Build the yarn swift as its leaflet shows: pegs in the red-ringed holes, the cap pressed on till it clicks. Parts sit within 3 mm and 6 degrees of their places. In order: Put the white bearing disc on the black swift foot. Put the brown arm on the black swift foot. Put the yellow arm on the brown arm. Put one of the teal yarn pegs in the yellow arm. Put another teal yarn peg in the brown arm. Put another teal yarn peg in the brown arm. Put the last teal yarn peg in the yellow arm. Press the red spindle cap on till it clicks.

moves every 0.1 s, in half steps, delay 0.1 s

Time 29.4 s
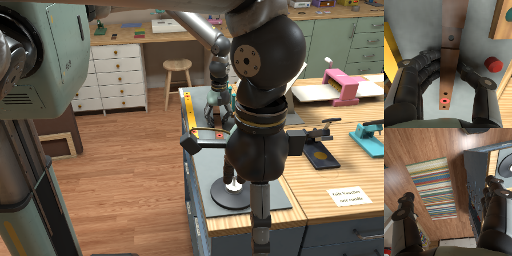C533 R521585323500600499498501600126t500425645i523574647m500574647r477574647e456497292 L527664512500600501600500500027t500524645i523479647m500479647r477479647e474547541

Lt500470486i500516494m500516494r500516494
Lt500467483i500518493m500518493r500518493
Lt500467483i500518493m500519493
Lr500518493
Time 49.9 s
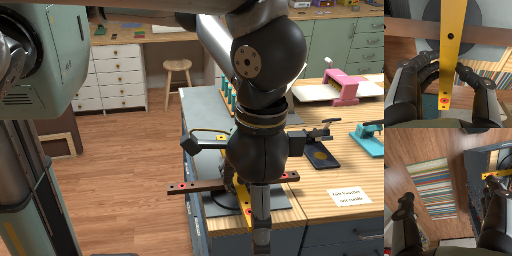C533 R521585323500600500498500600126t500425645i523574647m500574647r477574647e456497292 L531648399495600498599505513024t500520644i523479646m500479646r477479646e502546461

L499508502
L496508503
L496508503
L497508501
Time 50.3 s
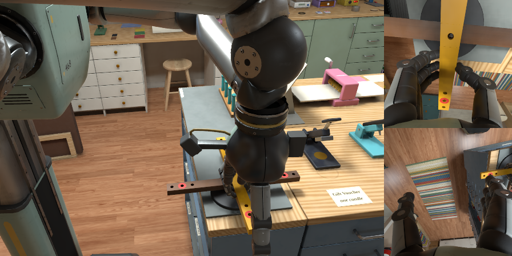C533 R521585323500600500498500600126t500425645i523574647m500574647r477574647e456497292 L531650399495600498599505513024t500520644i523479646m500479646r477479646e502547460

L498508499
L500508500
L500510500t500471486i500520492m500521492r500519493
L500510500
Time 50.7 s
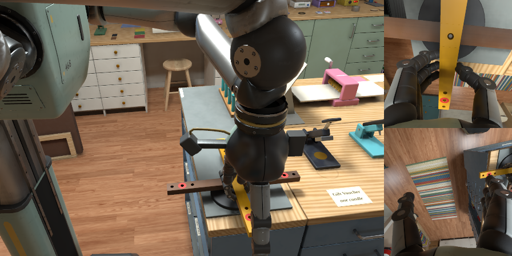C533 R521585323500600500498500600126t500425645i523574647m500574647r477574647e456497292 L532652399495600498599505513024t500521644i523479646m500479646r477479646e502549459

L499506502500500500500
L499504502
L496502503
L490500502
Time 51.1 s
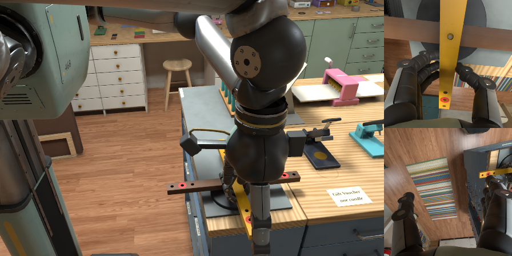C533 R521585323500600500498500600126t500425645i523574647m500574647r477574647e456497292 L532654399495600499599505514024t500521644i523480646m500479646r477479646e501550459

R498498504
L495502502
L499502502
L501502503
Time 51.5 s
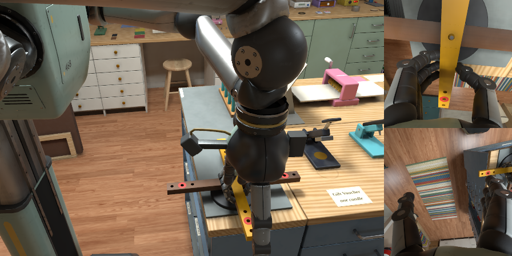C533 R521585323500600500498500600126t500425645i523574647m500574647r477574647e456497292 L531654399495600499599505513024t500521644i523480646m500480646r477479646e501550459

L501502503
L498504504
L496504503
hold
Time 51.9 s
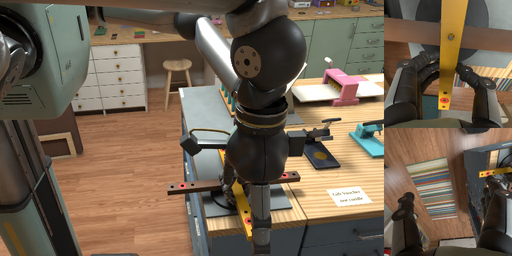C533 R521585323500600500498500600126t500425645i523574647m500574647r477574647e456497292 L531656399495600498599505513024t500521644i523480646m500480646r477479646e501551459

hold
L496498503t500473488i500517494m500518493r500517494
Lt500487496i500508498m500509498r500508498
Lt500501500i500500501m500500501r500500501
Li500499500m500499500r500499500
hold
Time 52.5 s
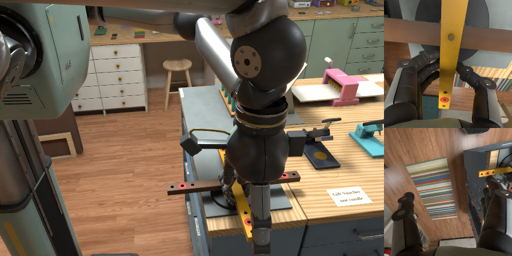C533 R521585323500600500498500600126t500425645i523574647m500574647r477574647e456497292 L531656399495600498599505513027t500523645i523479647m500478647r477478647e501551459

Lt500500499i500499499m500499499r500499499
Lt500501499i500498499m500498499r500498499
Lt500503500i500496500m500496500r500496500
Lt500504500i500497500
Lt500503500r500498500
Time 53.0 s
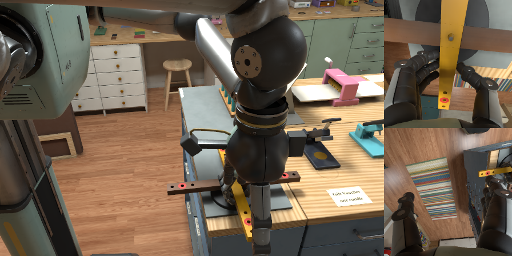C533 R521585323500600500498500600126t500425645i523574647m500574647r477574647e456497292 L531656399495600498599505513033t500525644i523475646m500475647r477475646e501551459

hold
Lt500501500
Lt500501501r500499501
Li500499501
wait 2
Lt500504501i500493502m500496501r500494501
Lt500517504i500477504m500483503r500474503
Lt500532504i500446496m500466503r500446496
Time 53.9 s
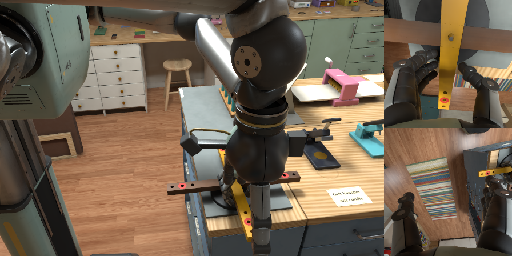C533 R521585323500600500498500600126t500425645i523574647m500574647r477574647e456497292 L531656399495600498599505513044t500531646i523467649m500470648r477467648e501551459

Lt500542499i500436484m500458499r500436485
Li500453484m500466497r500449481
Lt500521496m500481496
Lt500512497i500489492r500487490
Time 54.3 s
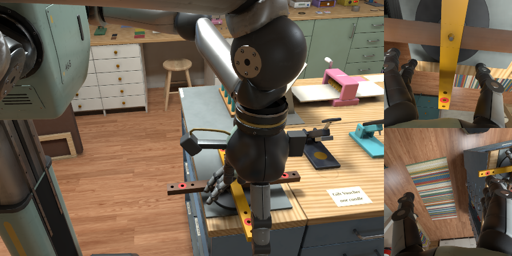C533 R521585323500600500498500600126t500425645i523574647m500574647r477574647e456497292 L531656399495600498599505513124t500569647i523407636m500428648r477403634e501551459

Li500491494
hold
Lt500501499i500495496
L497484501t500496500m500504500
